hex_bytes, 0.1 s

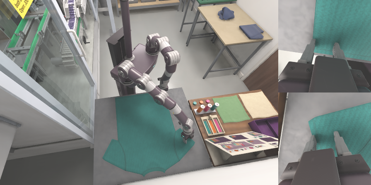R 385 1147 245, 22 93 -29, -79 0 -61, 50. L 208 1150 691, 0 100 -1, -99 0 -16, 50. Base. Camera 1302, -1 85 52, 100 1 0

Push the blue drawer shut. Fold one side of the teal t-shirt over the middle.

80D7FA81080080080077680080080080080080078A800800800
